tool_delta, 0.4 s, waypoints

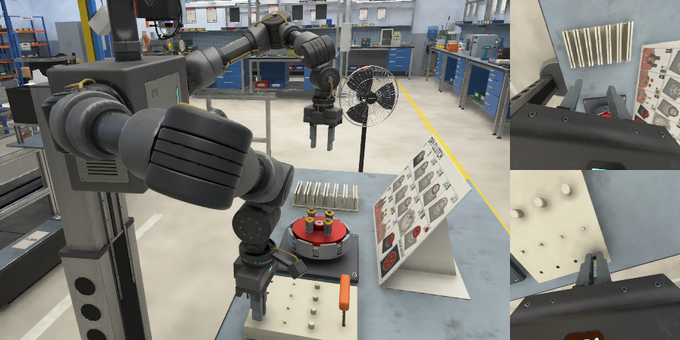R -5 525 590, 0 100 0, -36 0 -93, 8. L 202 353 1128, 0 100 0, 83 0 -56, 46. Base. Camera 575, -1 36 93, 100 2 0

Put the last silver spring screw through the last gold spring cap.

R500500491500500500492 L500500500 B500500500
